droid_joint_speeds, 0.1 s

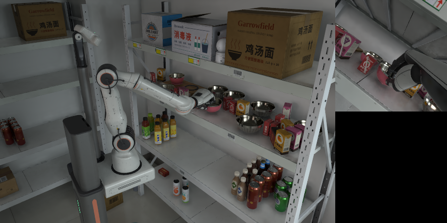R joints 23 -14 136 -59 -51 69, 605 -16 67, 62 22 -76, 71 26 65, 4, tips 22 54 176, 33 80 178, 9 78 177, -14 58 84, -30 58 76. Torso joints 590. Camera -386 -1224 768, 46 78 -43, 85 -52 -3

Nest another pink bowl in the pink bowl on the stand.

[-0.02, -0.10, -0.07, -0.18, 0.07, 0.21, 1.00, 0.000, 0.000, 0.000, 0.000, 0.000, 0.000, 0.000, 0.000, 0.000, 0.001, 0.006, -0.023, -0.006, 0.008, -0.019, 0.000]
